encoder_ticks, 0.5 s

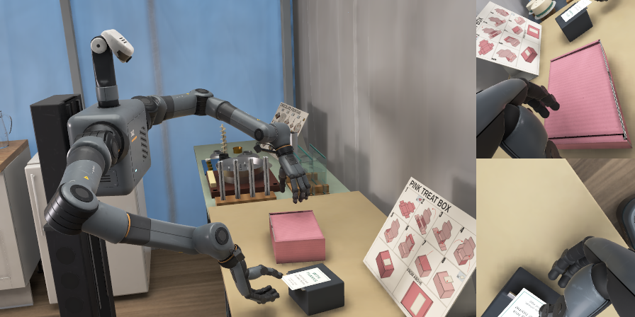R joints 5 83 -44 122 36 -31 -141, 530 -312 862, 88 36 -30, -28 -13 -95, 34, tips 17 21 124, 26 72 125, 6 72 124, -15 72 121. L joints 63 71 -73 104 94 -45 -16, 590 197 925, -4 8 -100, -53 84 9, 78, tips 16 1 124, 28 -94 125, 6 -94 125, -17 -94 121. Torso joints 681. Base. Camera 552 -1528 1562, -8 96 -28, 100 6 -6
2103,2994,1548,3435,2454,1695,443,34,17,21,124,26,72,125,6,72,124,-15,72,121,2766,2860,1213,3230,3114,1540,1867,78,16,1,124,28,-94,125,6,-94,125,-17,-94,121,681,0,0,2048

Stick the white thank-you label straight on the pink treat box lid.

2165,2953,1518,3399,2493,1675,406,20,17,29,124,25,64,125,6,66,124,-15,66,121,2766,2860,1212,3230,3114,1540,1867,79,17,2,124,28,-94,125,6,-94,125,-17,-94,121,681,0,0,2048
